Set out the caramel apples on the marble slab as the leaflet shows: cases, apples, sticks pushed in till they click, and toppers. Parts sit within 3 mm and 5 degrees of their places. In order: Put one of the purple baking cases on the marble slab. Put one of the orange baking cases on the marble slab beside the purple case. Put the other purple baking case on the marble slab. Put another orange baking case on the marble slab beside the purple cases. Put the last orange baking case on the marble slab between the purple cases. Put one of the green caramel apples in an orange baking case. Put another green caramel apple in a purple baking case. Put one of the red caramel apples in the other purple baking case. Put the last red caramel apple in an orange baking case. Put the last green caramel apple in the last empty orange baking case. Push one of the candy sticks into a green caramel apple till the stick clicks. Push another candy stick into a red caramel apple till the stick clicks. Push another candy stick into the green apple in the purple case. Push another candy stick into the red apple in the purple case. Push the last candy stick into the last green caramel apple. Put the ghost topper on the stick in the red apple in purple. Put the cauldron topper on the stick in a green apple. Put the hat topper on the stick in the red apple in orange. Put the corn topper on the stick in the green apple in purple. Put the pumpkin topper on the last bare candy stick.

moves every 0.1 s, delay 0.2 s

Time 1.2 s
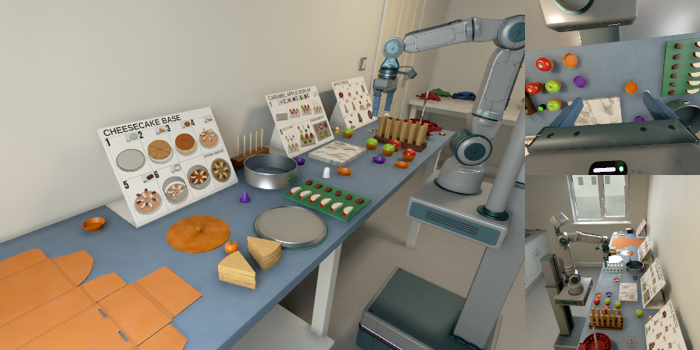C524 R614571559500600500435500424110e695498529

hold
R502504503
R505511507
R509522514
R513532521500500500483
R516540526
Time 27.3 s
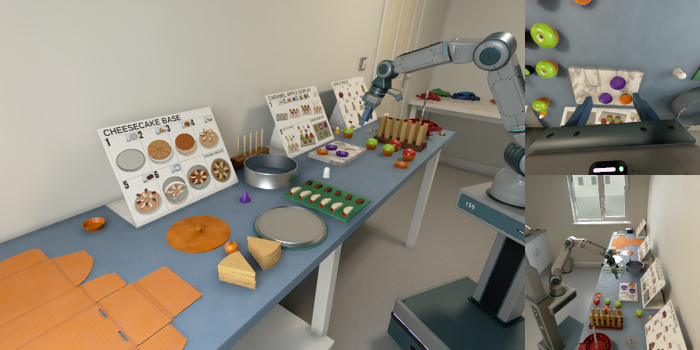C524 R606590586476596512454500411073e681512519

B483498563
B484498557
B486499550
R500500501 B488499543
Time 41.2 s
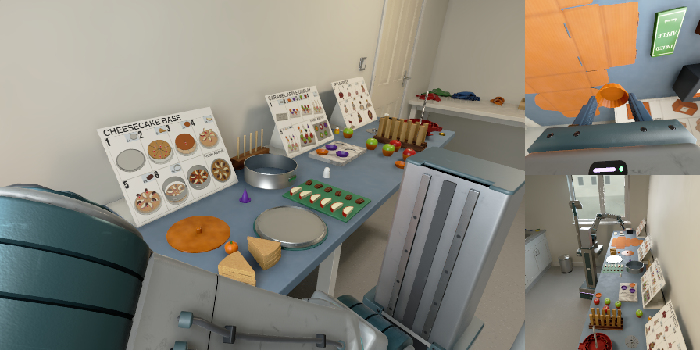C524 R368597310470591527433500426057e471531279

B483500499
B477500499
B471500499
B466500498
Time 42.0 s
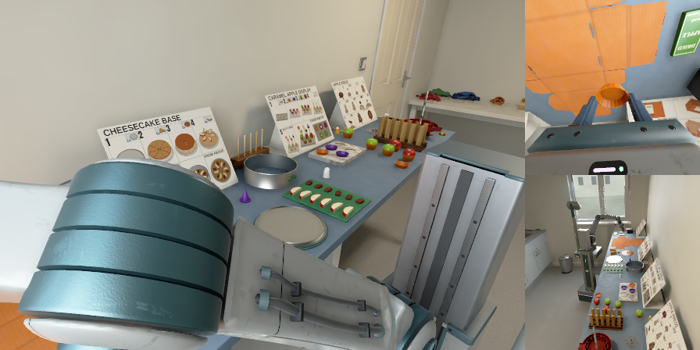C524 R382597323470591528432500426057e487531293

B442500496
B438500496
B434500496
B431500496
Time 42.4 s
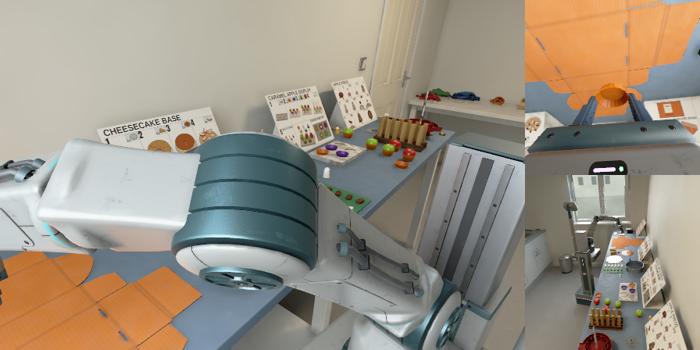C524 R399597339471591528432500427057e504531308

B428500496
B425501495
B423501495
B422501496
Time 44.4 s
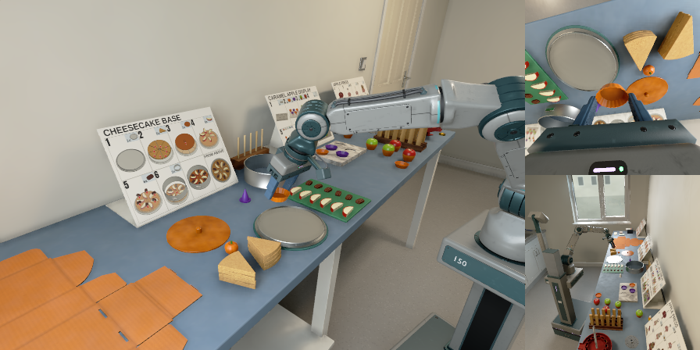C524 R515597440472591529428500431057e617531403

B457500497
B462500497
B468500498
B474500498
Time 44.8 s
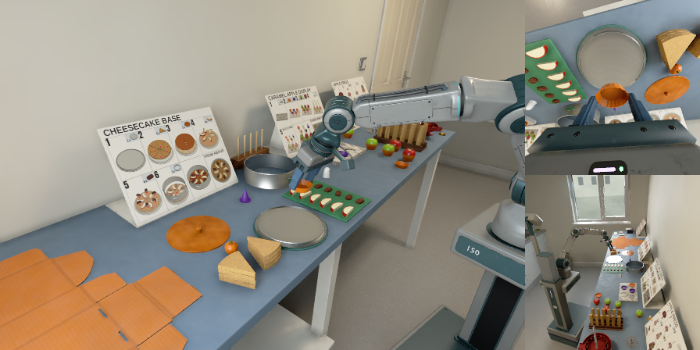C524 R530597452472591529427500431057e631531414

B480500499
B485500499
B491500500
B496500500
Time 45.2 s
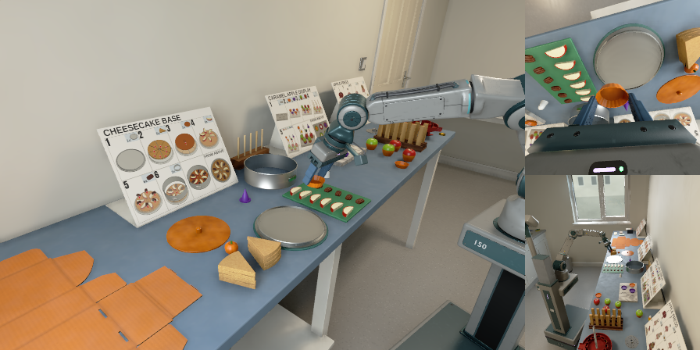C524 R538597459472591530427500432057e638531420

B501500496
B503500488
B504500478
R500500501 B505500469
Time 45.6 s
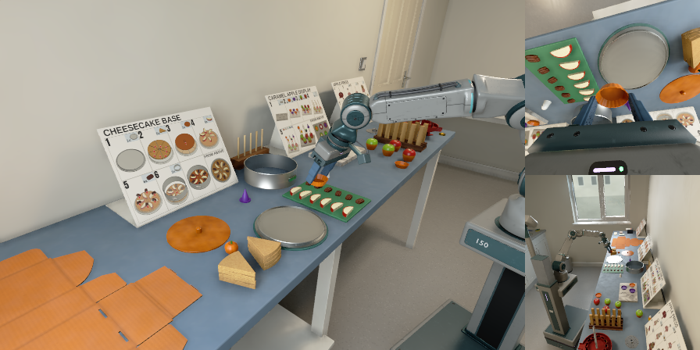C524 R539597461473591530427500432057e638531421

B507500461
R500500501 B508500454
B509500447
R500500502 B510500440
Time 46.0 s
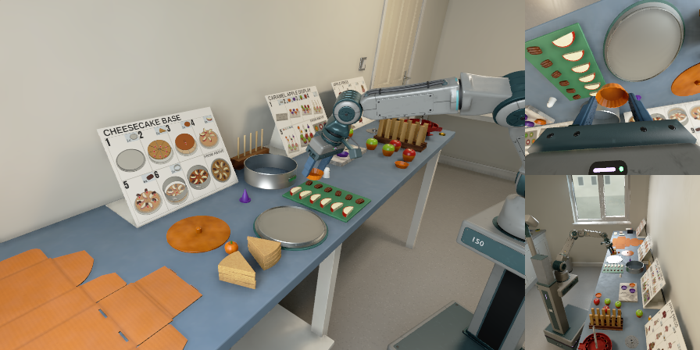C524 R537597475475591532421500439057e632531427

B512499434
B513499428
B514499423
B514499419
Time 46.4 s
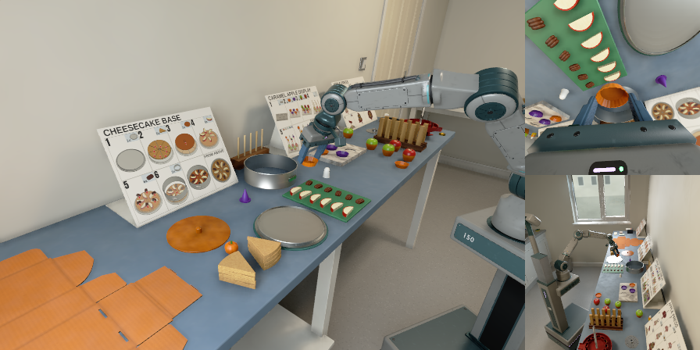C524 R538597503481591536412500453057e623531441

B515499415
B516499412
R501500501 B516499410
B516499408
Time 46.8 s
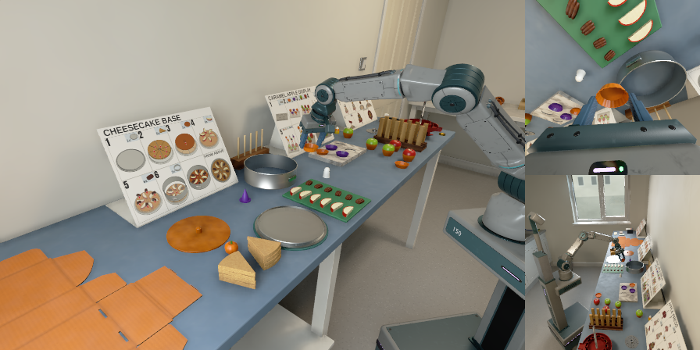C524 R546597539490591539403500474057e614531459

B516499408
B516499408
B516499410
B515499411
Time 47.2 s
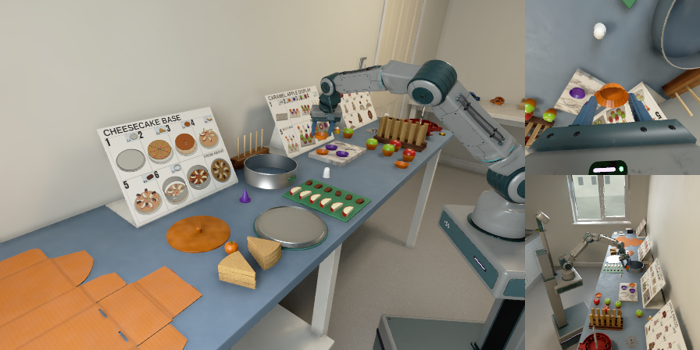C524 R564597575500591540400500499057e610531481

B515499414
B514499418
B514499423
B513499428
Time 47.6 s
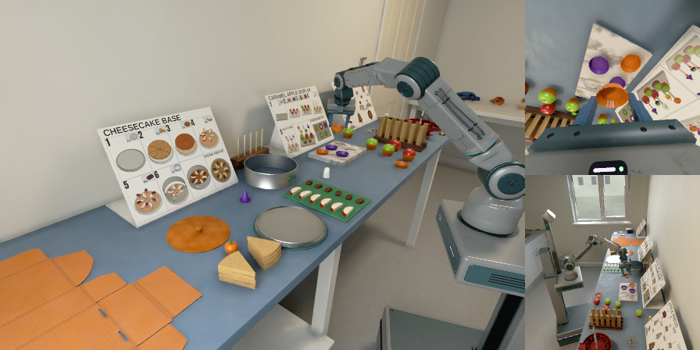C524 R590597605509591539403500523057e612531502

R499499499 B512499434
B511499441
B509499448
R500500500 B508499456
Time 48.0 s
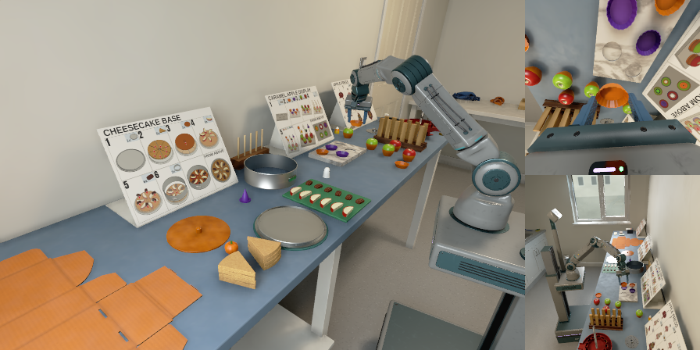C524 R615597624517591537409500542057e616531518

B506499464
R499500500 B505499472
B504500480
B503500488
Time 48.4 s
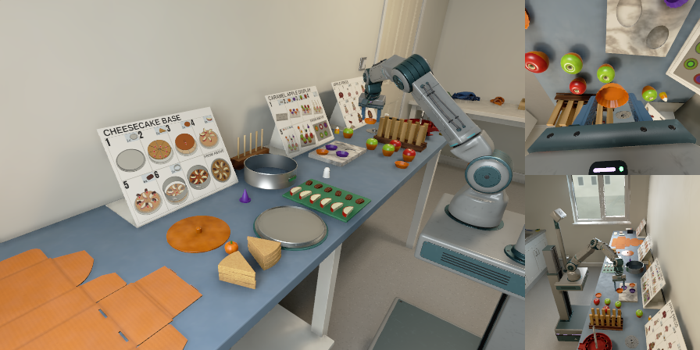C524 R632597633521591534415500552057e620531527

R499500499
hold
hold
hold
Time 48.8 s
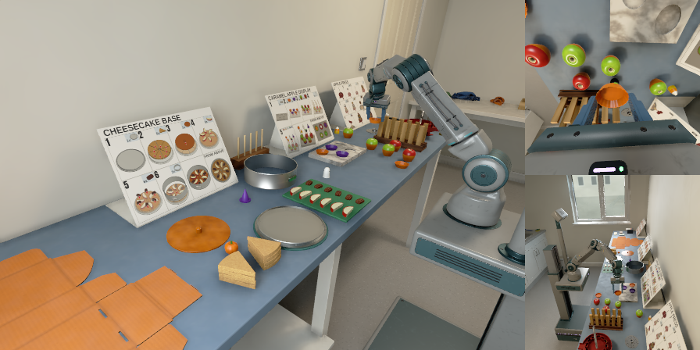C524 R636597635522591534416500555057e621531529

R494504500
R486508500
R474514501
R467518501
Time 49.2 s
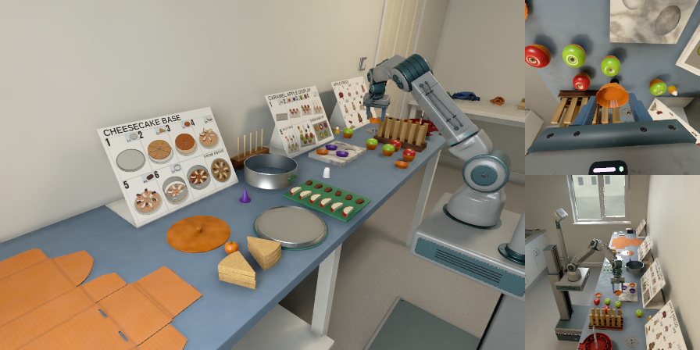C524 R634598635522591534416500555057e620532529

R459522501500499500500
R455524501
R454526501
R454527501
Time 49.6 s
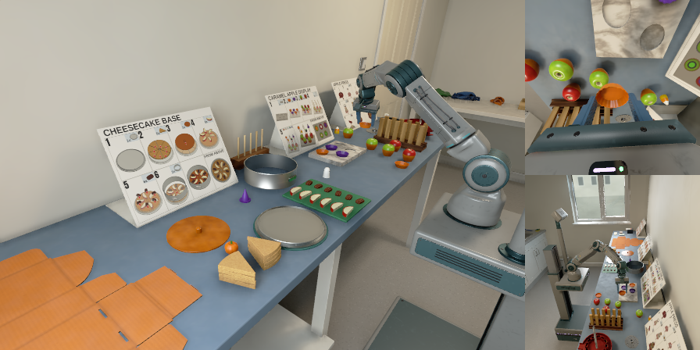C524 R620606635522592534416500554057e613539529

R458526501501499500500
R465525501
R476520501
R484516501
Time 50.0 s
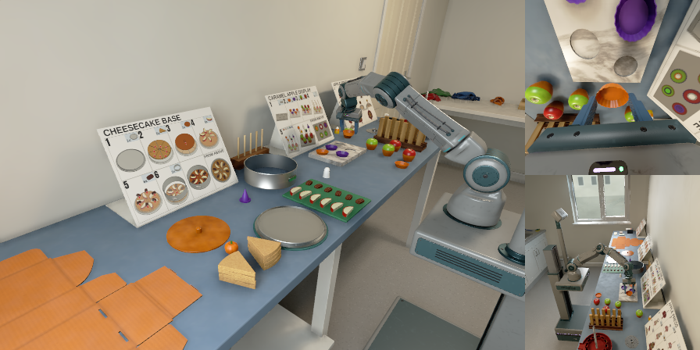C524 R603616635522591534416500554057e606549531

R492510501
R497506500
hold
hold
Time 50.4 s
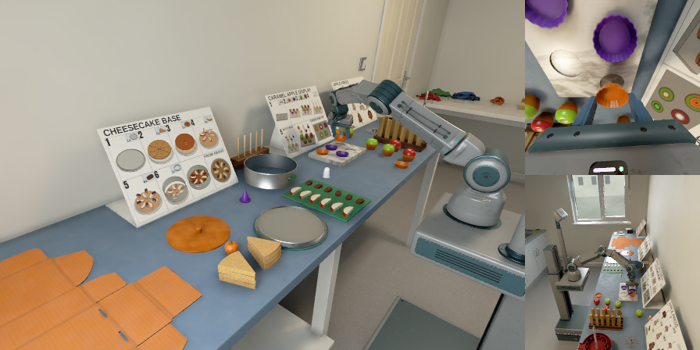C524 R597622636522591535416500553057e605553532

R499506500
R500512500
R500515501
R500513501
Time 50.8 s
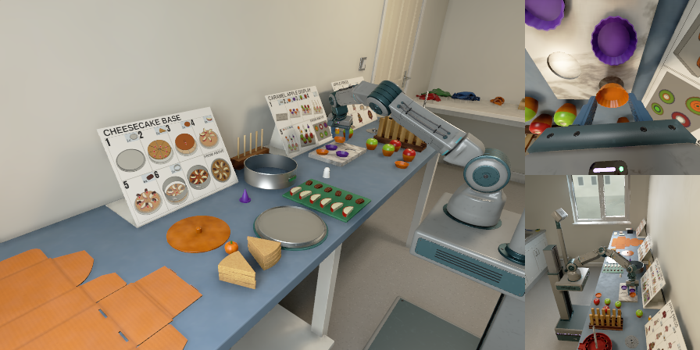C524 R597624635522591535416500554057e604554532

R500510500
R500507500500500500516
R500503500
hold
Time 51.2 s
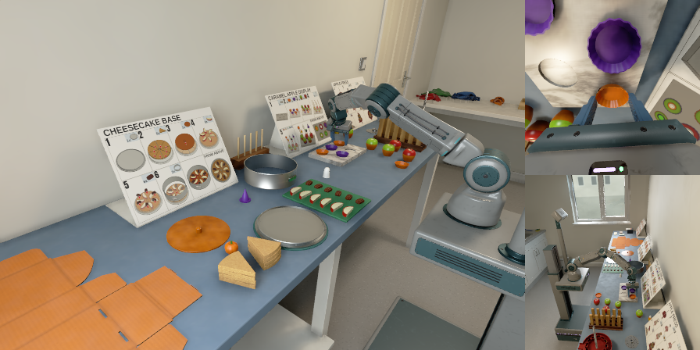C524 R597628636522591535416500554069e604555532

hold
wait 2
R502493497499498501500
R506487493498496502500
R515482485496493502500
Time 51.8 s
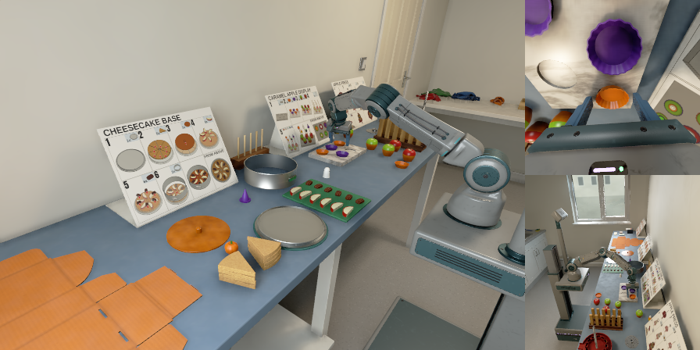C524 R597629636522591535415500553073e604555532

R525485476494490503500e513463484
R533489467493488503500e519456481
R537494462493487503500
R539498460492487503500
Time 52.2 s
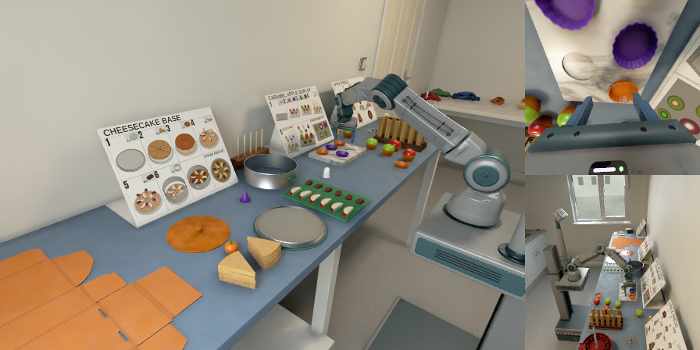C524 R604623629515594531410500543073e609540527

R540500460491487503500
R540500460491487502500
R540500460491487502500
R540500459491487501500
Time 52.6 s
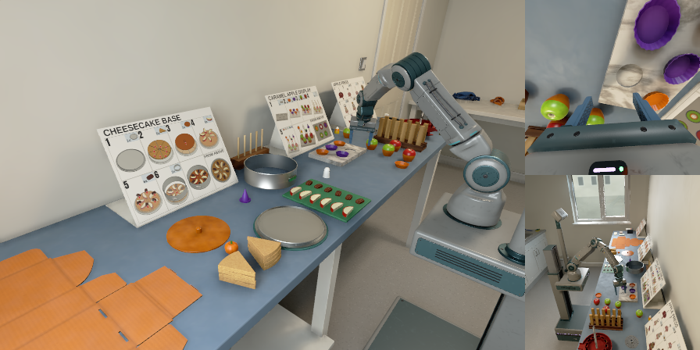C524 R619622613506597523403499526073e623524521

R540500459491487501500
R540501459491487501500
R540501461491487500500
R538503463492487500500e522487491
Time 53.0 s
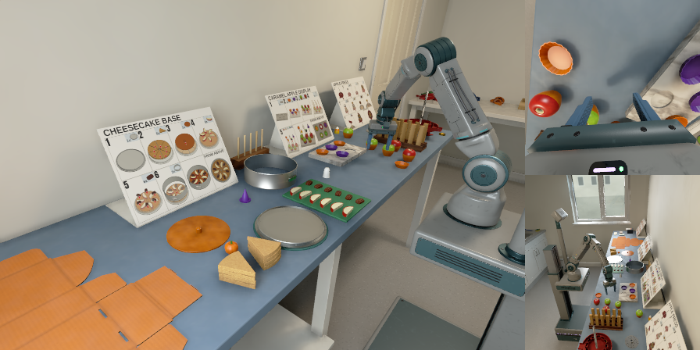C524 R635622597501599513400500507073e637514517

R533504466493488500500
R525506474494492500500
R518507483496495499500
R509507492
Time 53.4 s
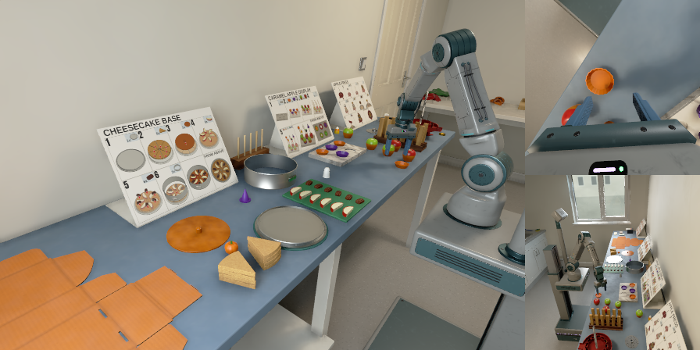C524 R650624583499600503401499490073e645509514

R504505496499499499500
hold
hold
hold
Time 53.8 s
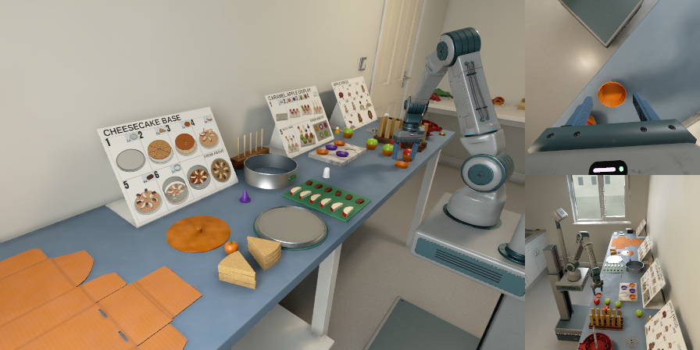C524 R654626580500600500401500486073e645510514

R500507502
R500513503
R500517502
R500514501
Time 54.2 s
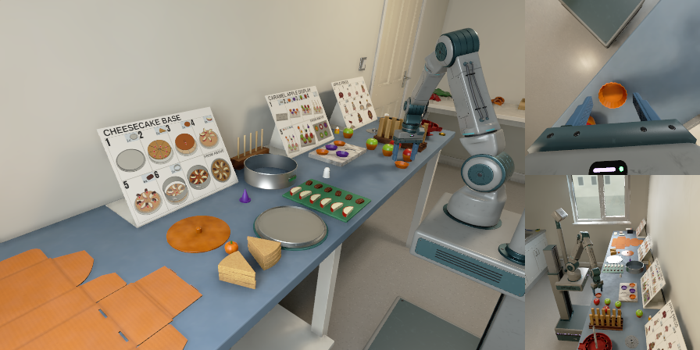C524 R654629580500600500401500487073e644511517

R500510500
R500506500500500500481
R500503499
R500502500
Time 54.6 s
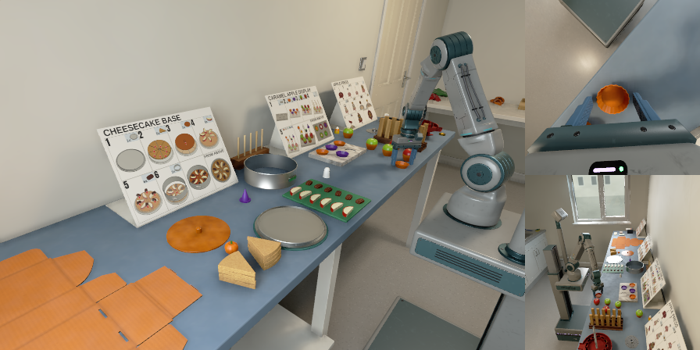C524 R654633581500600500401500487059e644513519

hold
R500502500500500500495
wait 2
R499493500
R497484502
R485478511500499500500
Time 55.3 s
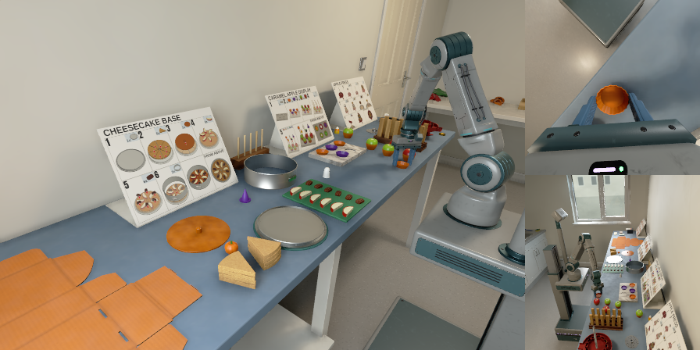C524 R654632580500600500401500487058e644512519

R472479521500498500500
R459485529
R454490532500498500500
R452493533500497501500
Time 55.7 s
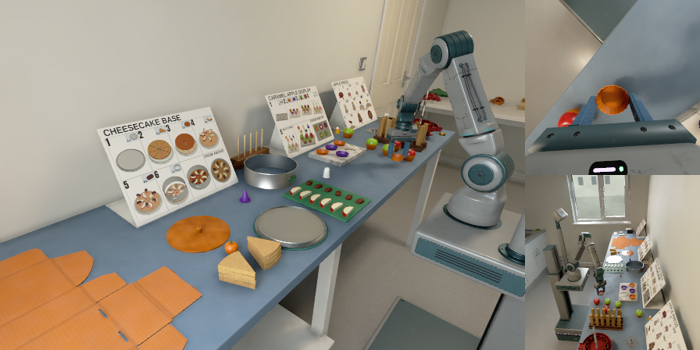C524 R644624587500600500401500485058e641513518

R452495534500497501500
R452496534500498501500e476523517
R452497533501498500500
R454498532501497500500
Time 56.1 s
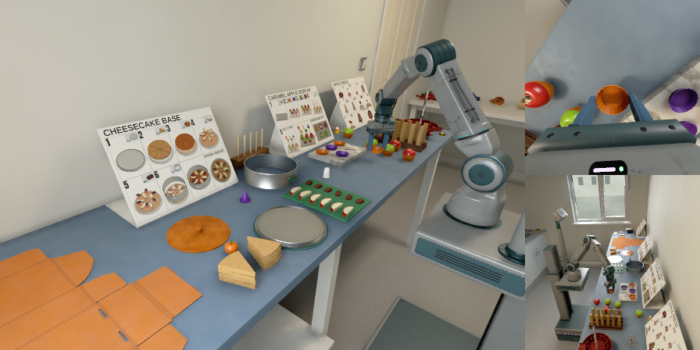C524 R625622600500600499402500482058e631521525

R458500529
R468503523500498501500
R478506516
R489507508
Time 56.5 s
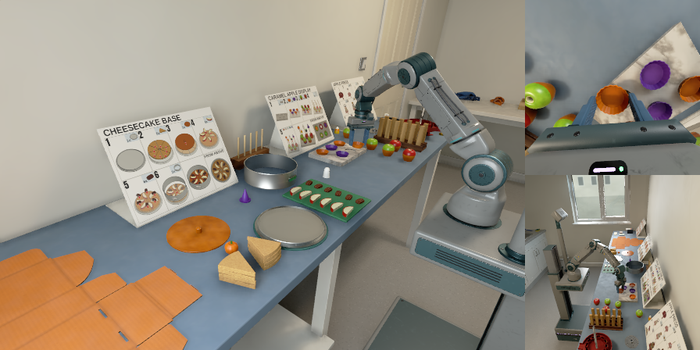C524 R608622612500600499402500479058e624532532

R496506503
R499503501
hold
hold
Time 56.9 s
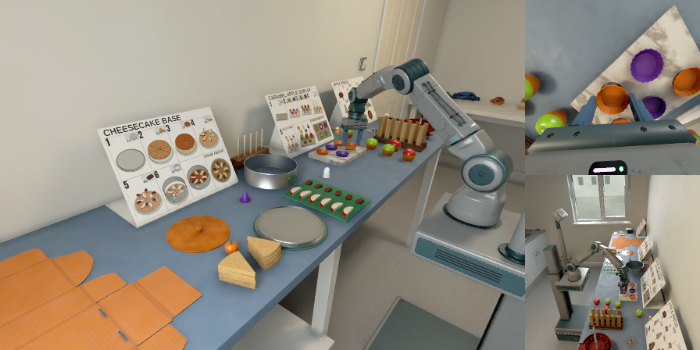C524 R605624614500600500402500478058e623535534

hold
R501504500
R501509500
R501512500
R501510500
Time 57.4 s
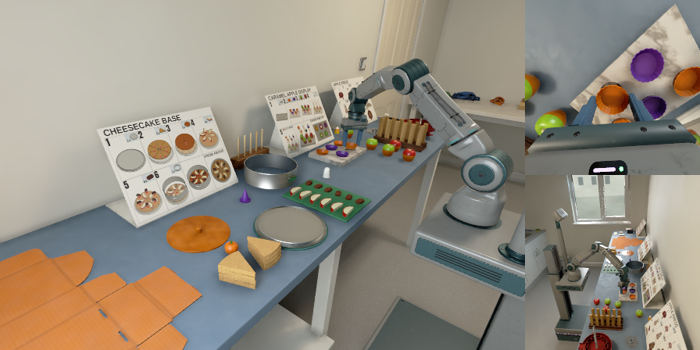C524 R605625614500600500402499478058e623535535

R500507500
R500505500501500500515
R500503500
hold
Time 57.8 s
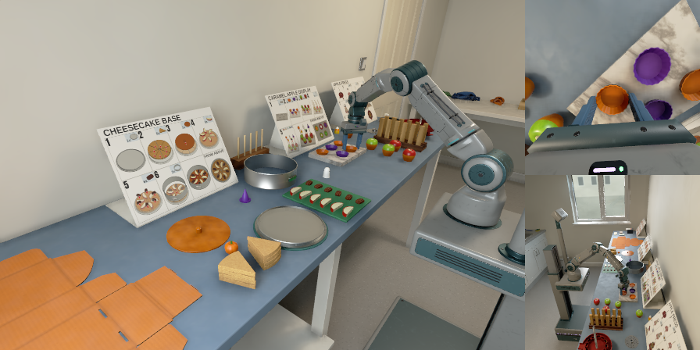C524 R605629614500600500402499478058e622536535

hold
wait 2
R504493502
R509485506
R521479514
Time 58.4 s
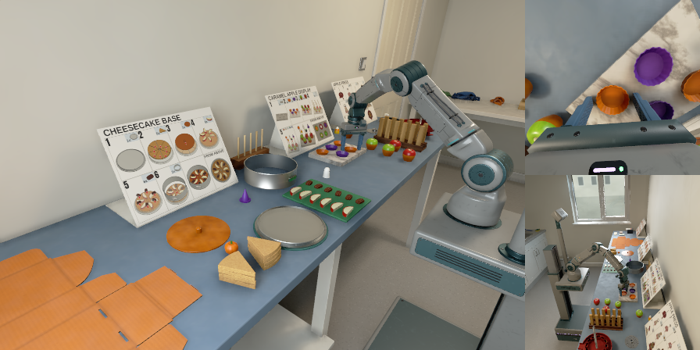C524 R605629614500600500402500478073e622536535

R532480521500500500497
R541481527
R546483530
R546486531
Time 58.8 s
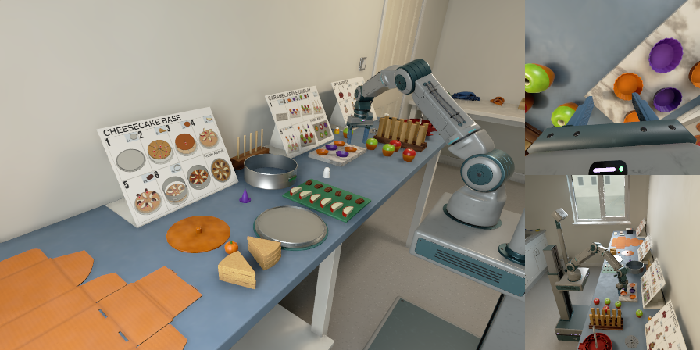C524 R616620622500600500402500478070e629535539

R542490528499500500500e519514522
R533496522e514514518
R523501515e511512513
R512504508e507507507
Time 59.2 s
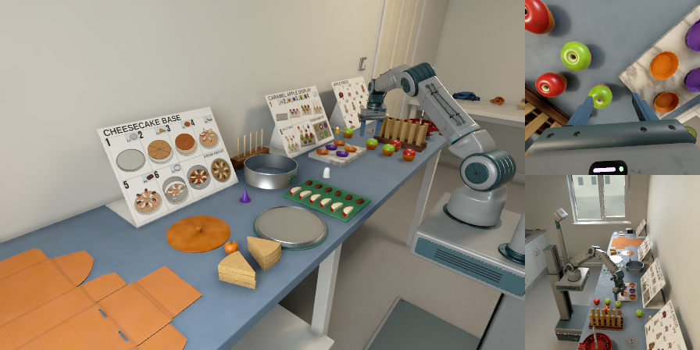C524 R633616633500600499402499478070e637540548

R505504504e502504503
R500503501e500500501
hold
hold
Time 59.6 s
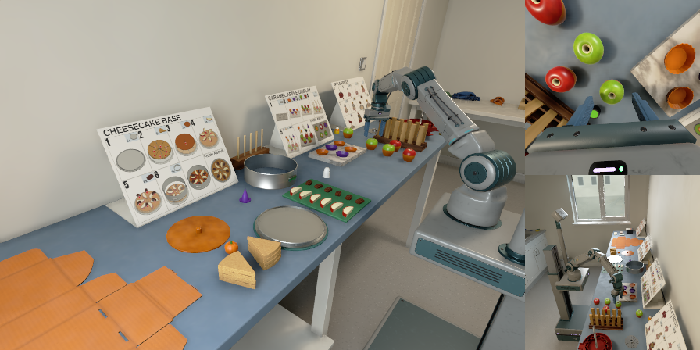C524 R636617635500600500402499478070e639542550

hold
hold
R501506501
R501513501
R501521501500500499500
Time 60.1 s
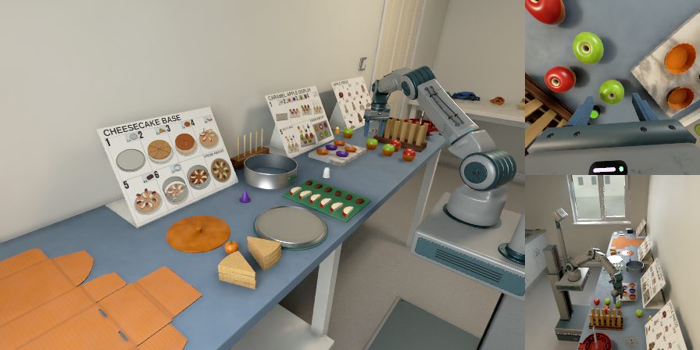C524 R636618635500600500402500478070e639542550

R501524500
R500521500
R500515500
R501509500
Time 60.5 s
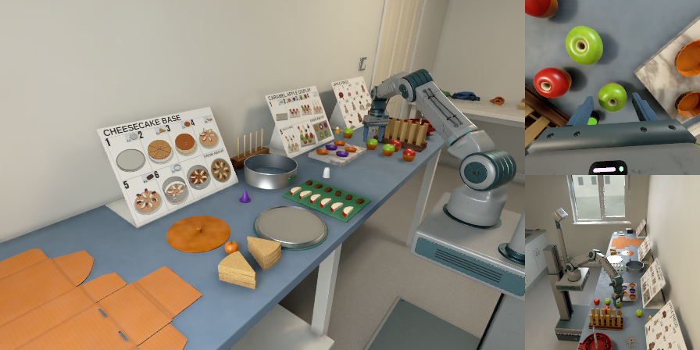C524 R637627636500600500402500478070e638545552

R501506500500500500460
R500503500500500500460
R500501500500500500460
R500501500500500500490
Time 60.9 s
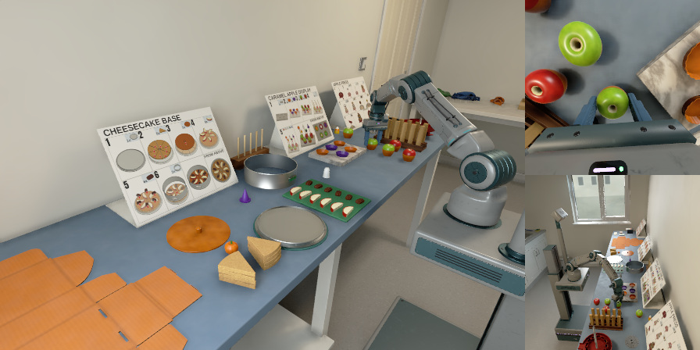C524 R637629636500600500402500478054e638546552

R500501500500500500490
R500501500500500500490
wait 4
R500493500
R499484499
R492474495
R484471489
R471475481
